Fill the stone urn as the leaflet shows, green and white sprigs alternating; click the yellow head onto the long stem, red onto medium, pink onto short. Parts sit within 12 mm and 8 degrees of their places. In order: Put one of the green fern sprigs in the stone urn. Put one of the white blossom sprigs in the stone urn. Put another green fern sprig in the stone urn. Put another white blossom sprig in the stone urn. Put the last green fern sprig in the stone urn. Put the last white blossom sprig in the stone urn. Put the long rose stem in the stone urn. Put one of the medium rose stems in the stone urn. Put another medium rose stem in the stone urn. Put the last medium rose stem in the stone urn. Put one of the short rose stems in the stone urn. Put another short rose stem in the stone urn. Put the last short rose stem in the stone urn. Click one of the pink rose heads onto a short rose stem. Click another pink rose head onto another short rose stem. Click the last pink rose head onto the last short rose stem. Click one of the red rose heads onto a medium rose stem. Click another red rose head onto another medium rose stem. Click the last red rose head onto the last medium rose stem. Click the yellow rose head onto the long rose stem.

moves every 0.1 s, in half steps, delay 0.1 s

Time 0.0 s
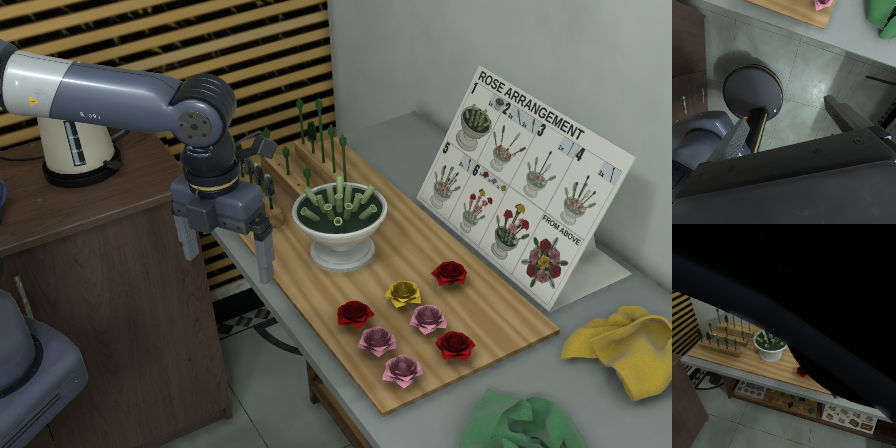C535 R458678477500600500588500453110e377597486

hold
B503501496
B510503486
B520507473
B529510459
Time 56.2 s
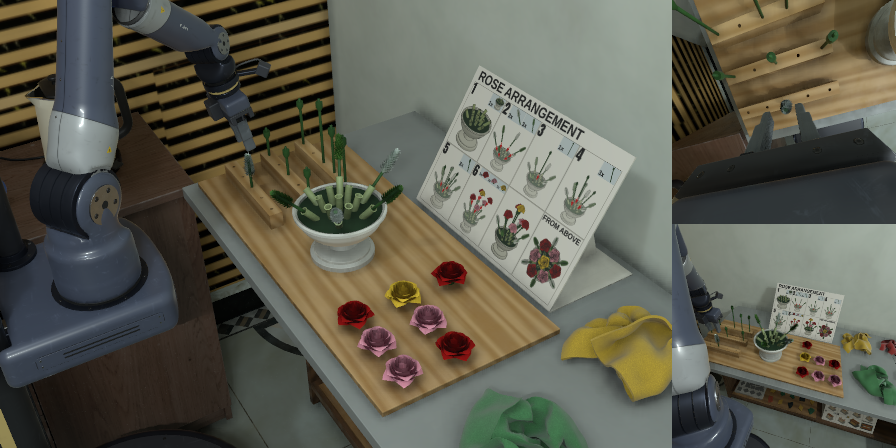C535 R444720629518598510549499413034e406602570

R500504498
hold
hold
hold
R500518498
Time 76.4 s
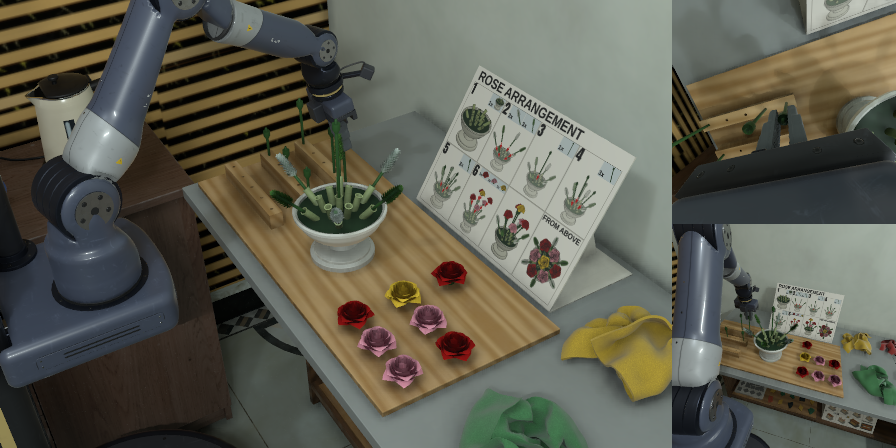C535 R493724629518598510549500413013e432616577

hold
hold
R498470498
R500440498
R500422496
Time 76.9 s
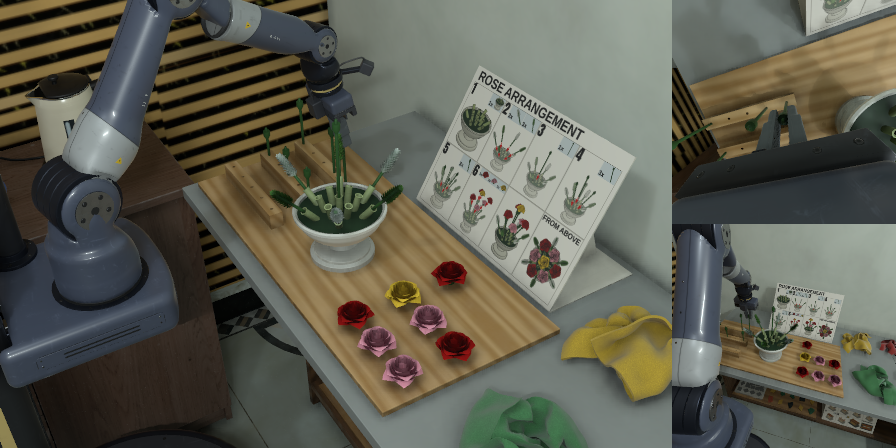C535 R493719629518598510549500413013e431615576

R503420492502500502500
R518420473510500505500
R532428450516500507500
R539440429519500509500
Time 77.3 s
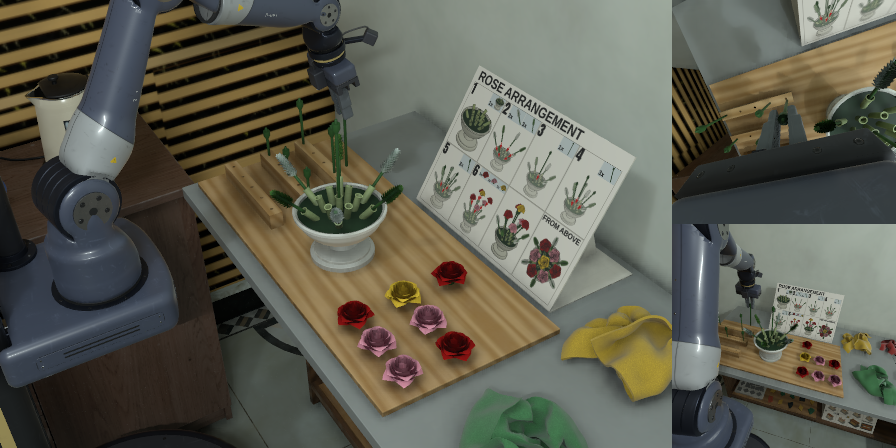C535 R496702625516598515549506413013e427609570

R538454417521500512500
R533466408521500512500
R529470404519500511500
R521474399513500509500
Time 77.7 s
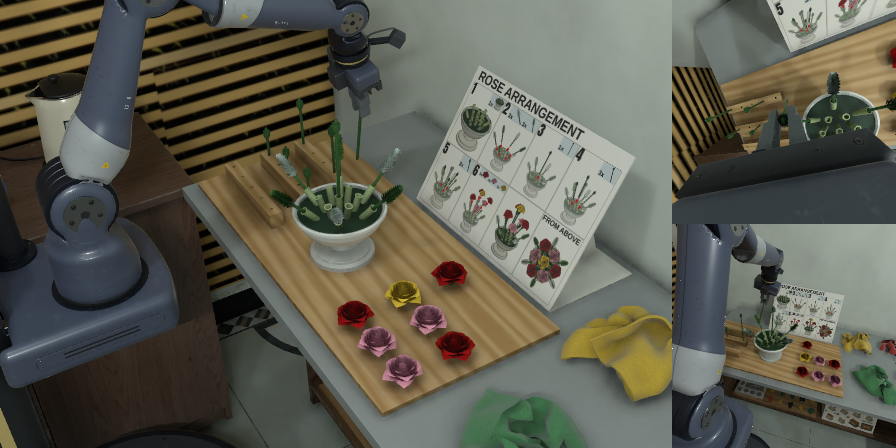C535 R504693607508595530547523415013e428606557

R516474397510500505500
R504476396
R494480395
R484484397
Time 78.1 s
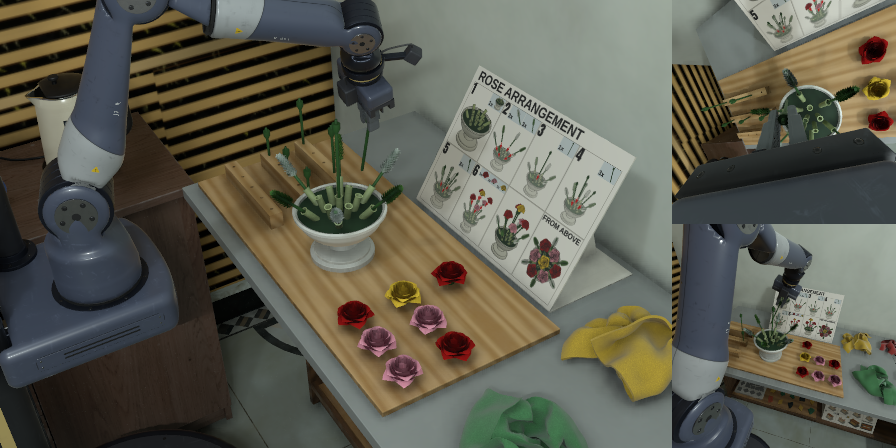C535 R507688584505593537546530417013e427604547

R479492402
R478500424500500502500
R478508446
R484516475
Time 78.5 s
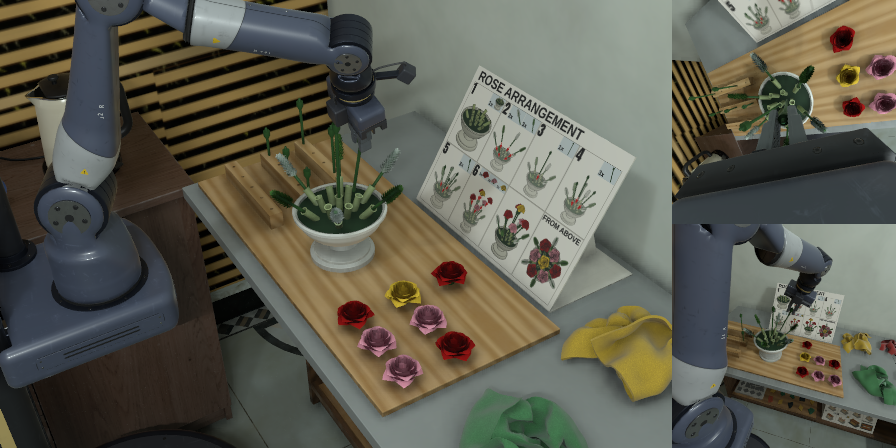C535 R503686565504593537546531417013e422601540

R492518493498500500500
R496516502
R498512502
hold
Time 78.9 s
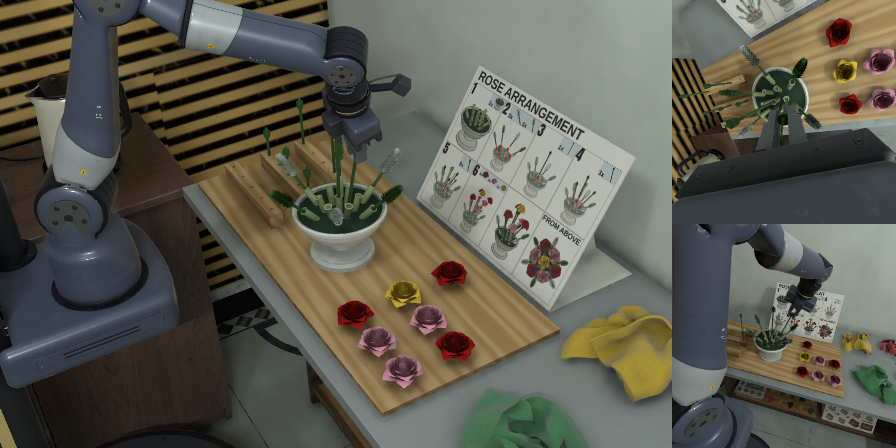C535 R501690564504593536546530417013e421601539

hold
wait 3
R498500502
hold
hold
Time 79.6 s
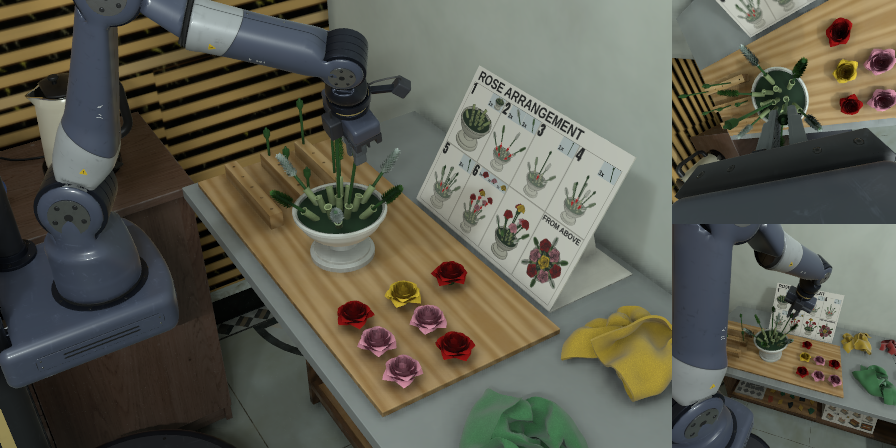C535 R501690564504593536546530417013e421601539

hold
R500504502
R498510506502500500500
R497518508
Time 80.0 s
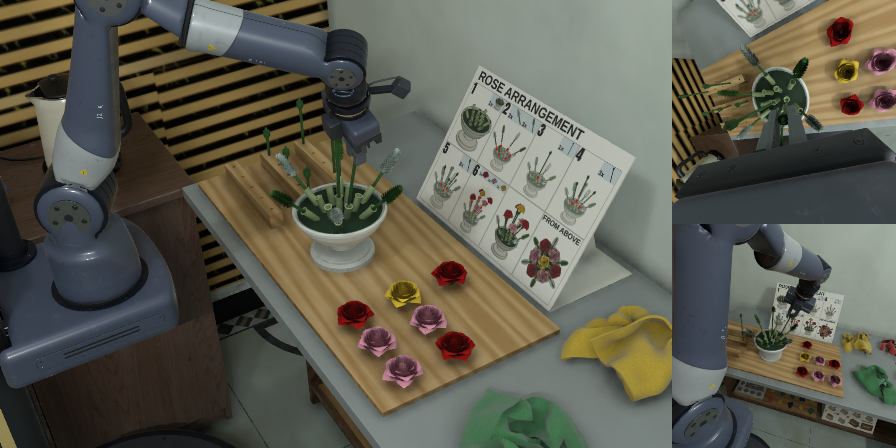C535 R501691565504593536546531417013e421601539

R495524508
R495528508
R493528508
R495520508
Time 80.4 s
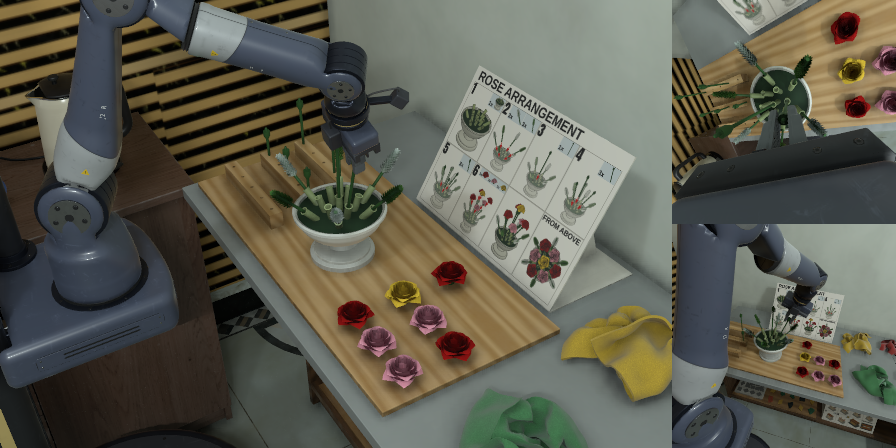C535 R500696566504593537546531417013e423601540

R496512504
R498506502
hold
hold
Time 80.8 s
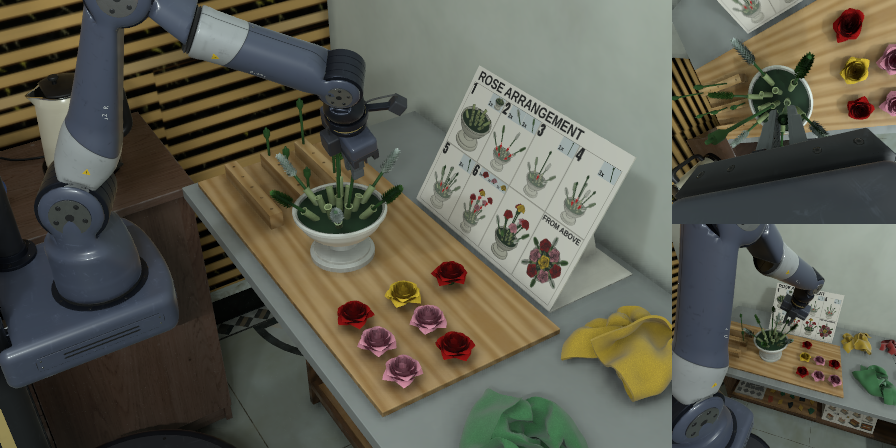C535 R499700567504593537546531417013e424602540

hold
R498498498500500500510
R498498498500500500507
hold
R500498500
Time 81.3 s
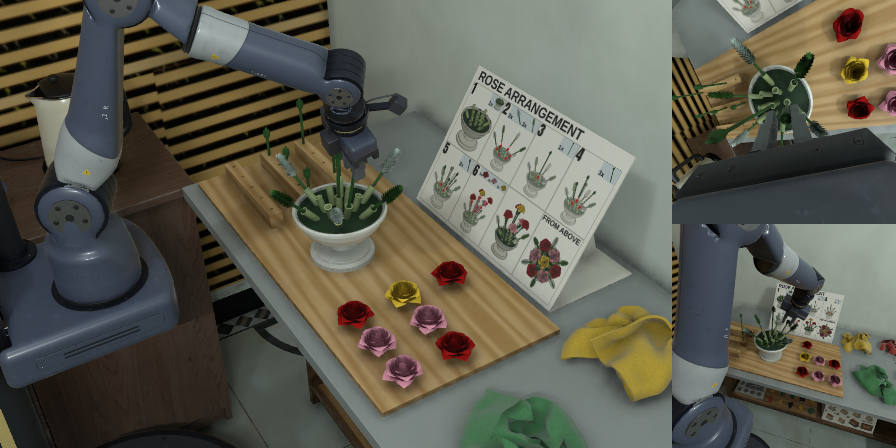C535 R499700567504593537546531417021e424602540

hold
hold
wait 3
R503474490500500500509
R509448485
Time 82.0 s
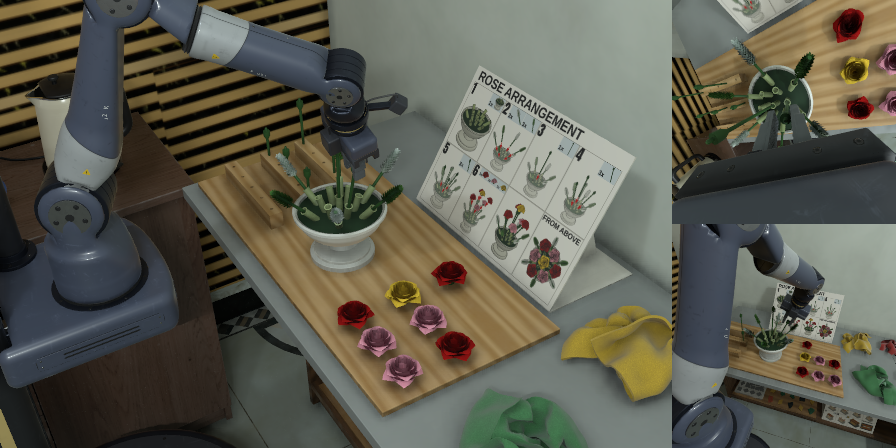C535 R500699567504593537546531417020e424602540

R520444497
R531456518498500500500
R536480551494500498500
R536500581492500495500
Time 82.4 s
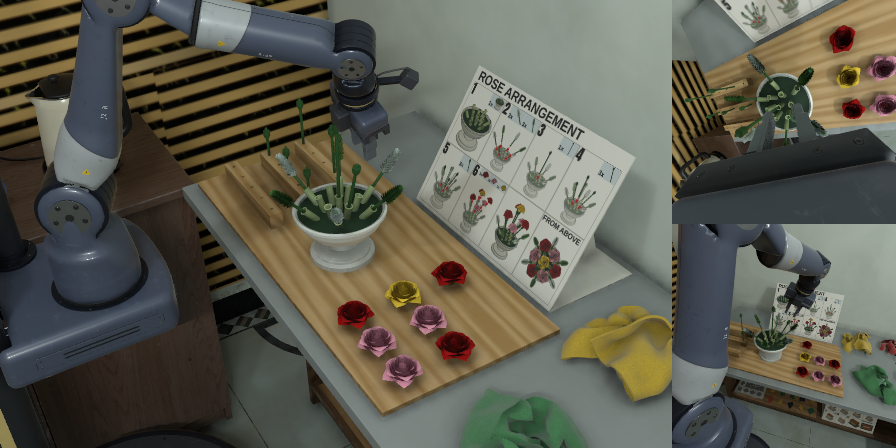C535 R505688569504593536546530416029e424602540

R529514594492500495500
R519520598492500495500
R507524599490500493500
R499524598490500493500
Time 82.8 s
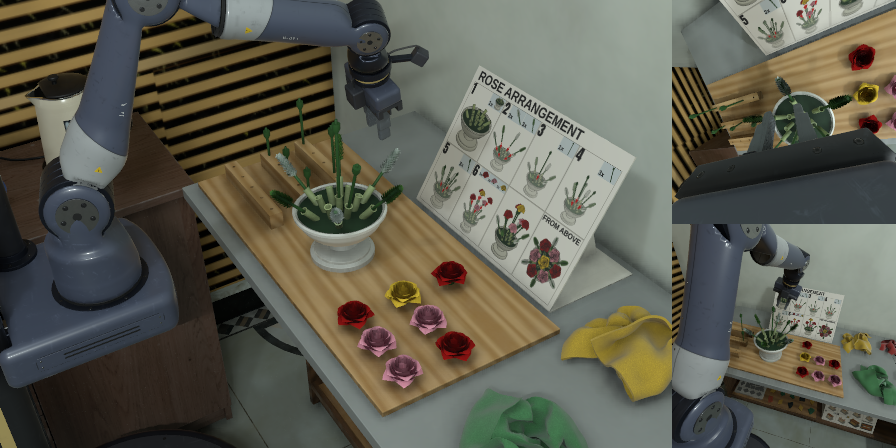C535 R511691587507595530547524415029e430605549

R487526597490500493500
R479526593490500493500
R469526590490500493500
R461524587490500493500
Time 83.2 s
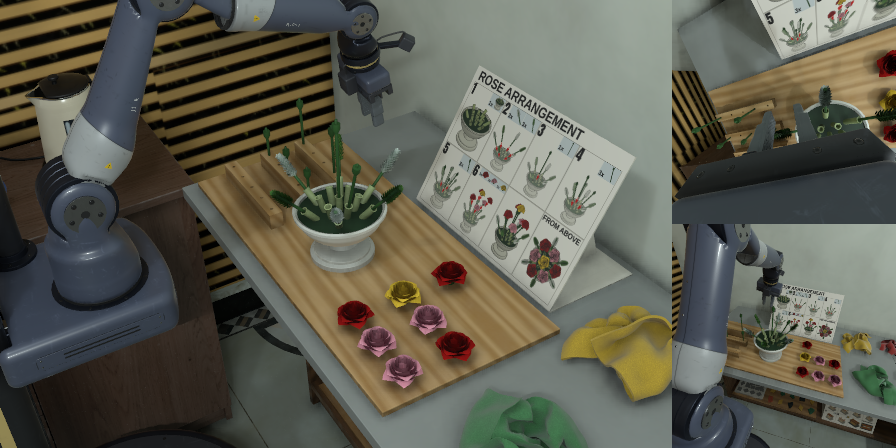C535 R508698611512597521548513413029e432609560

R453526587490500493500
R446526582492500493500
R443526570492500495500
R441526560492500497500
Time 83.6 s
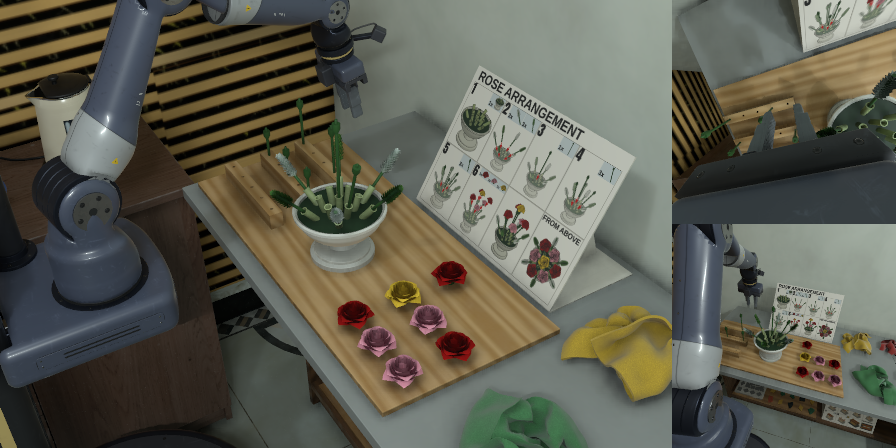C535 R497704630516598514549504413029e429611570

R450526546496500498500
R466524528498500498500
R481522513
R492520503
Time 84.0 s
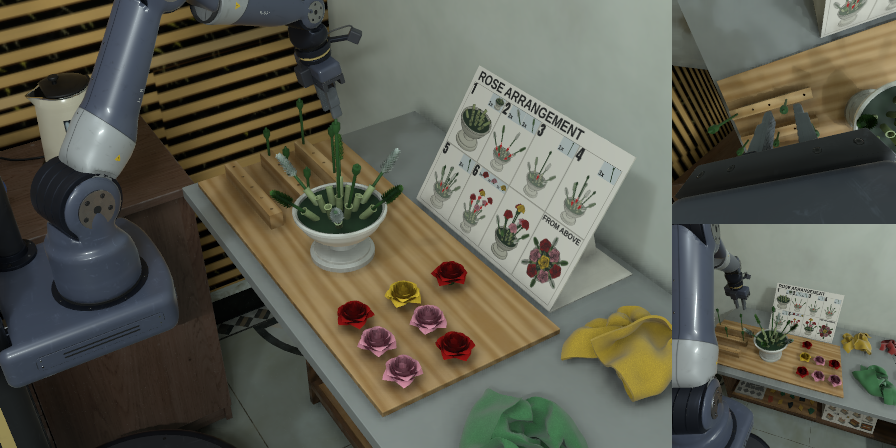C535 R488710639518598510548500413029e426613577

R498514498
R498510498
hold
R500500498
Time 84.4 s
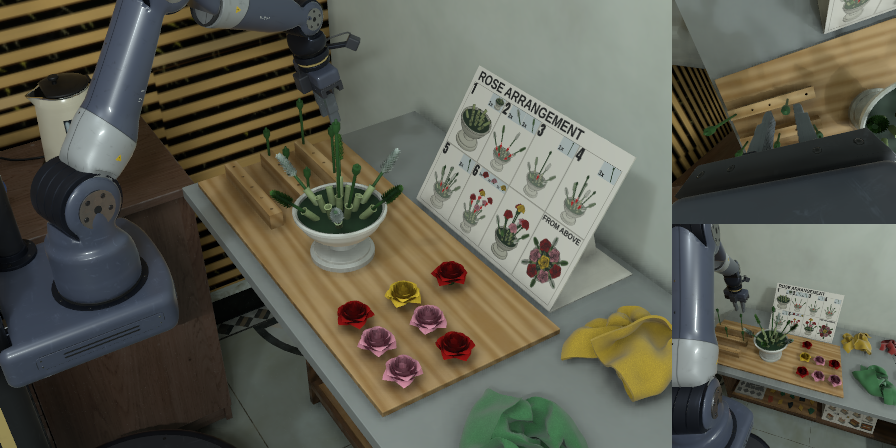C535 R487713639518598510549500413029e427614579

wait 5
R500498496
hold
hold
R498498498
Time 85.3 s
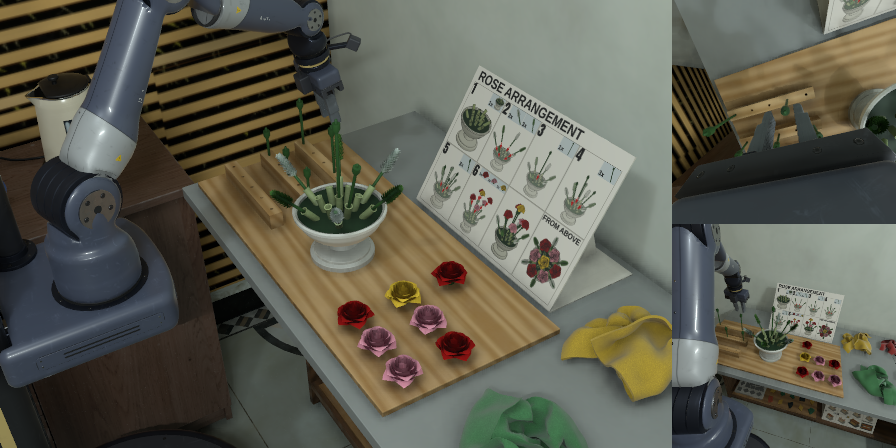C535 R487713639518598510549500413029e427614579

hold
R498500498
R498514498
R500528498
R500536498
R500536498
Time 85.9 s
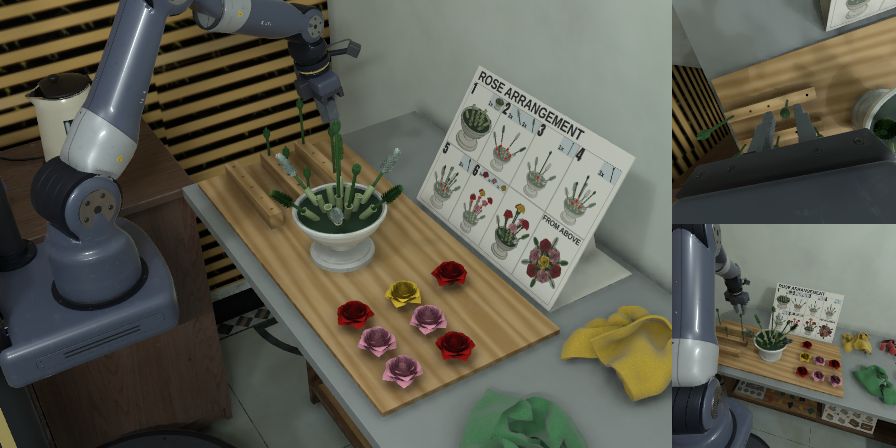C535 R487718639518598510549500413029e428615580

R498528498
R498516498500500500471
R498506498
hold
